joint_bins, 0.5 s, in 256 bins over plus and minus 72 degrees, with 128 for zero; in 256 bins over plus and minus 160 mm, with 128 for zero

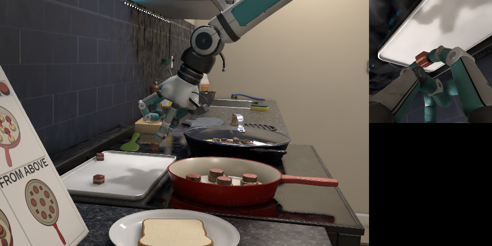R joints 8 44 83 0 27 1, 789 -101 98, 44 -7 -89, 88 -13 45, 39, tips 0 28 100, 12 -7 146, 16 22 108, -16 22 108, -19 -6 148. Torso joints 751. Base. Camera 562 963 282, 15 -98 -15, -99 -16 4

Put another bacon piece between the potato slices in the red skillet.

120 108 158 127 133 130 63 128 128 128 128 128 128 128 128 128 128 128 128 128 128 128 128 128 128 128
